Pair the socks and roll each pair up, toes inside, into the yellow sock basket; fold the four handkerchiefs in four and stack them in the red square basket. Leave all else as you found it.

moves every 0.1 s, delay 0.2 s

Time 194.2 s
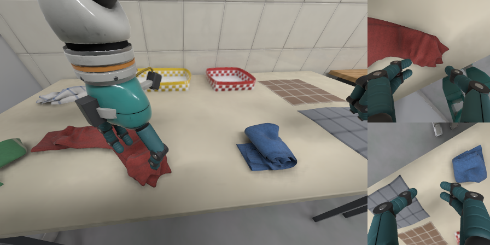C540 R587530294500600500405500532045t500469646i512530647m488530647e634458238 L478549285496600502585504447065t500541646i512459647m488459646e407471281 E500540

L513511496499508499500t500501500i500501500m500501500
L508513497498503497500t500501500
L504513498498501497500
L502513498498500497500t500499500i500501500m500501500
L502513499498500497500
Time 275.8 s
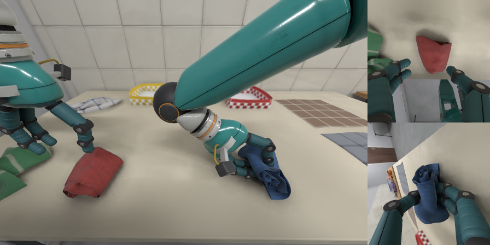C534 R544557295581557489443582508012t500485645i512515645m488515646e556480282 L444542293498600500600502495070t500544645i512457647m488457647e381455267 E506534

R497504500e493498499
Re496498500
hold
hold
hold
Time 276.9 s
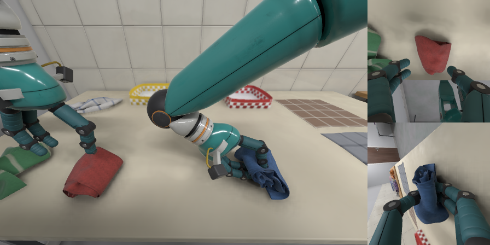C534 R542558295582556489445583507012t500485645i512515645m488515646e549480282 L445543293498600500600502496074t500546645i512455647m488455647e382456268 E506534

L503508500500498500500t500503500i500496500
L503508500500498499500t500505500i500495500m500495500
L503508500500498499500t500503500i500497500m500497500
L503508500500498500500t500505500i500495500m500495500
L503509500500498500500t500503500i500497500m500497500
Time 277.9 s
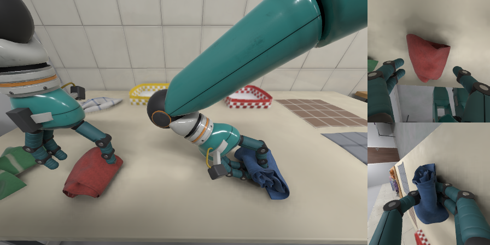C534 R542558295582556489445583507012t500485645i512515645m488515646e549480282 L448552293500600499600500503097t500558645i512443647m488444647e385462271 E506534

L500516500t500503500i500497500m500497500
L500516500
L500515500
L500510500
hold
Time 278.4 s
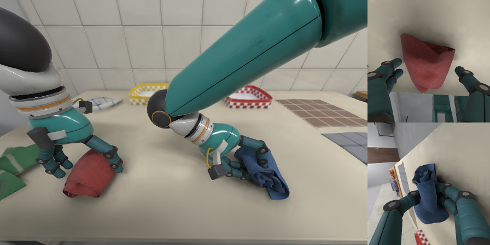C534 R542558295582556489445583507012t500485645i512515645m488515646e549480282 L448560293500600499600500504105t500562646i512439647m488440647e386467273 E506534

hold
hold
Lt500489500i500507500m500507500
Lt500486500i500511500m500510500
Li500511500m500510500
Li500511500m500510500
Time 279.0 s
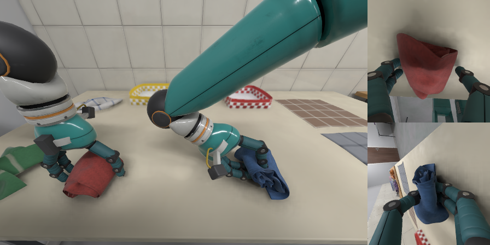C534 R542558295582556489445583507012t500485645i512515645m488515646e549480282 L448563293500600499600500504103t500560646i512440647m488440647e387468273 E506534

Lt500497500i500511500m500511500
Lt500497500i500511500m500511500
Lt500494500i500511500m500511500
Lt500492500i500512500m500512500
Lt500492500i500512500m500512500
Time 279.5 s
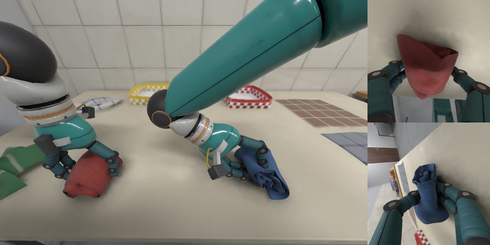C534 R542558295582556489445583507012t500485645i512515645m488515646e549480282 L448563293500600499600500504074t500548646i512457647m488457647e387468273 E506534

Lt500491500i500511500m500512500
Lt500488500i500506500m500506500
Lt500488500i500505500m500505500
Lt500499499i500503499m500503499
Lt500497499i500508499m500508499
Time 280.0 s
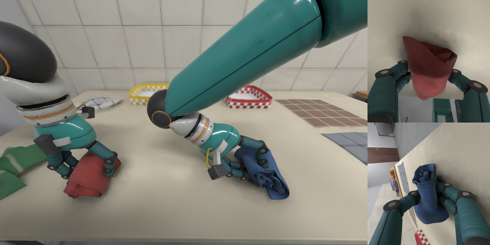C534 R542558295582556489445583507012t500485645i512515645m488515646e549480282 L448563293500600499600500504047t500536646i512472647m488472647e387468273 E506534

Lt500494498i500510498m500510498
hold
Lt500493499i500506499m500506499
Lt500495499i500505499m500505499
Lt500495499m500505499
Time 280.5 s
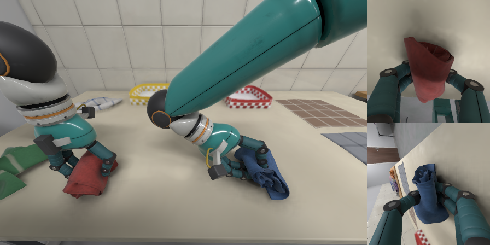C534 R542558295582556489445583507012t500485645i512515645m488515646e549480282 L448563293500600499600500504030t500527644i512481646m488481646e387468273 E506534

Li500504499
Li500504499m500504499
Lt500496499
Lt500496500
Li500504500m500503500
R500495500500498500500e499491501 L500495501500499500500
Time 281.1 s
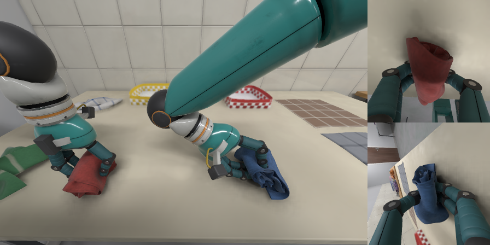C534 R542558295582556489445583507012t500485645i512515645m488515646e549480282 L448563293500600499600500504022t500524644i512485645m488485645e387468273 E506534

R500487501500496501500e498479503 L500488501500497500500t500495499m500504499
R501482501500496501500e498472503 L500484501500496500500i500505499m500505499
R501482500500496501500e497471502 L501484501500496500500t500494499m500505499
R501483501500496501500e499474501 L502484502500496500500
R501484504500495502500 L502485504500496500500i500505499m500505499
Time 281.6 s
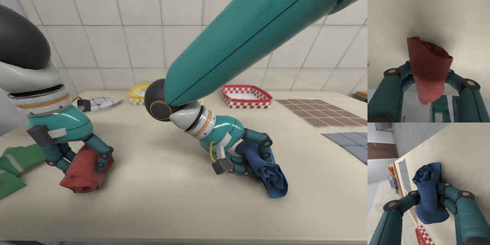C534 R542553295582557493443582505012t500485645i512515645m488515646e548472283 L448558293500600499600500508020t500523645i512486646m488486646e386466272 E506534

R500486507500492501500 L503488507500493500500
R499489509499487501500 L505490510501488499500t500494498i500506498
R499492512499483501500 L506492512501485499500m500505498
R500493514499482501500 L507493513501484499500
R500494515499482500500 L508494514500484499500
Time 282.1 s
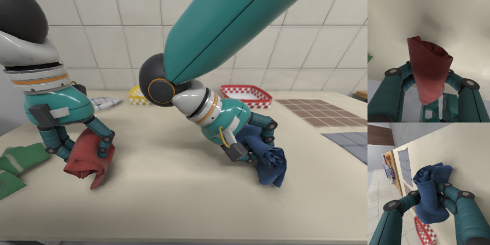C534 R542546299580559507441580494012t500485645i512515646m488515646e549462283 L450551297501600500597499523018t500522645i512487646m488487646e386462273 E506534

R500494515499482500500 L509494515500484500500
R499494515499482501500 L508494515501484500500
R499495515499482501500 L508494514501484499500
R499494516499482501500 L508495514501484499500e508497506
R500494515499483501500 L508495514501484499500
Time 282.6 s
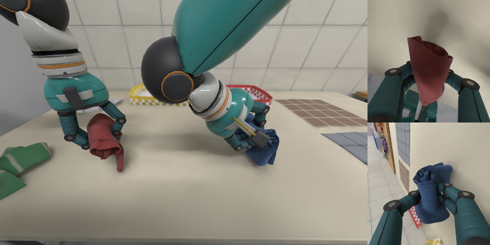C534 R542542308573561532445579474012t500486645i512515646m488515646e551455283 L454548305501600502586498550018t500522645i512487646m488488646e390463276 E506534

R500494515499483501500 L508494515501484499500
R500495516499482501500 L508494514501484500500
R500495516499482501500t500514494m500490496 L507494514501484500500
R501494516499482501500 L508494514501484499500
R501494516499482501500 L508494515501484499500
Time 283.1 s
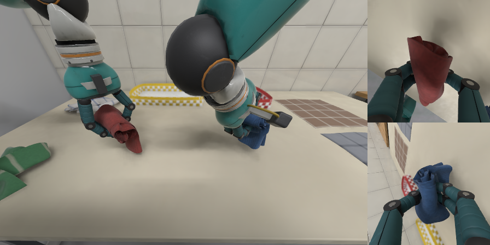C534 R541540317558563552455578456012t500486645i512515646m488515646e556448282 L458545312502600504568496574017t500522645i512488646m488488646e394462279 E506534

R501494516499482501500 L508494515501484499500
R500494515499482501500 L508494514501484499500
R500494515499482501500t500514494 L508494514501484499500
R501495516499482501500 L508494515501484500500
R501495516499482501500i500489496 L508494515501484500500
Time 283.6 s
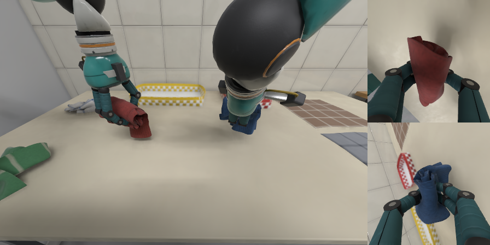C534 R541536325537565567471576442012t500486645i512516646m488515646e564441281 L462542320502600506543494590017t500522645i512488646m488488646e399462282 E506534

R501494516499482501500e527495494 L508494514501484499500
R501494516499483501500e533500493 L508494514501485499500
R501495516499483501500e531501492 L508494515501485499500
R501493517499482501500 L508493515501484499500
R501496511499487501500 L505497509501488500500
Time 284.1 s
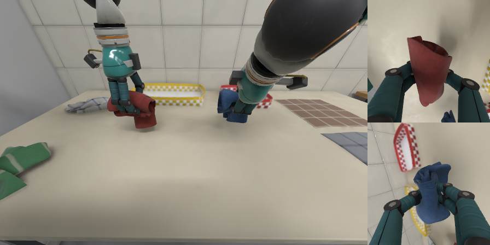C534 R540534334513567574490575434012t500486645i512516646m488515646e577438278 L467539328501600508515492599017t500522644i512488646m488488646e404462285 E506534

L502499504
hold
hold
R500500500
hold
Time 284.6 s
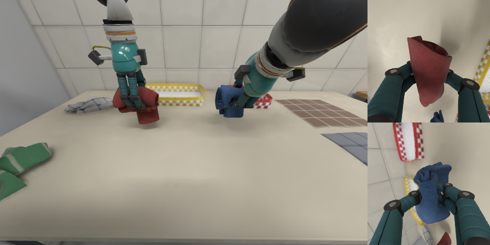C534 R540532338501567574499574433012t500486645i512516646m488515646e584437275 L468537332500600509501491600017t500522644i512488646m488488646e408462287 E506534

hold
hold
hold
hold
hold
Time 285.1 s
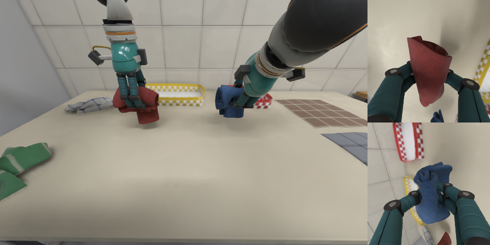C534 R540532338501567574499574433012t500486645i512516646m488515646e584437275 L468537332500600509501491600017t500522644i512488646m488488646e408462287 E506534

hold
hold
hold
hold
hold
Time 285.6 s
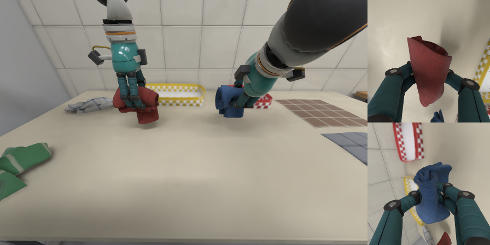C534 R540532338501567574499574433012t500486645i512516646m488515646e584437275 L468537332500600509501491600017t500522644i512488646m488488646e408462287 E506534

hold
hold
hold
hold
hold
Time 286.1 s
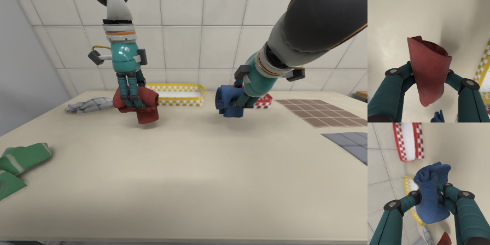C534 R540532338501567574499574433012t500486645i512516646m488515646e584437275 L468537332500600509501491600017t500522644i512488646m488488646e408462287 E506534

hold
hold
hold
hold
hold
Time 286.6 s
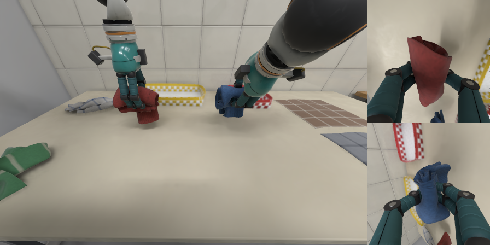C534 R540532338501567574499574433012t500486645i512516646m488515646e584437275 L468537332500600509501491600017t500522644i512488646m488488646e408462287 E506534

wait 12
B501501500
B502502500
B504503501
B505503501
B505504502
B506505502
